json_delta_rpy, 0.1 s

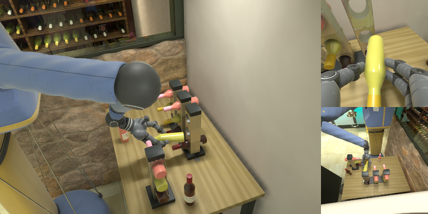R 673 -248 164, 77 -12 -62, -28 -95 -16, 39, tips 0 -31 176, 15 31 178, -15 31 178. Base. Camera 460 -1072 1010, 20 77 -61, 95 -31 -8

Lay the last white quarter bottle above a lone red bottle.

{"arm": {"position": {"x": 1.4, "y": 0.5, "z": 0.2}, "rotation": {"roll": -3.2, "pitch": 0.6, "yaw": 2.6}, "grip": 0.16}}
